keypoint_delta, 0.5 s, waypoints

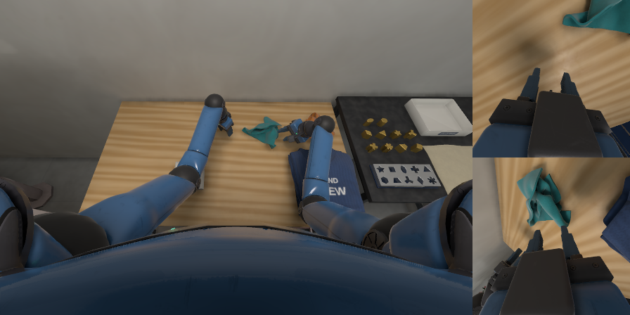R 230 736 501, -44 82 38, 58 58 -57, 39. L -51 749 534, 14 98 14, 77 -2 -64, 45. Base. Head 0 63. Camera 1663, 0 89 46, 100 0 0

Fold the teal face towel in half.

R516536516526457560469467553 B500500500
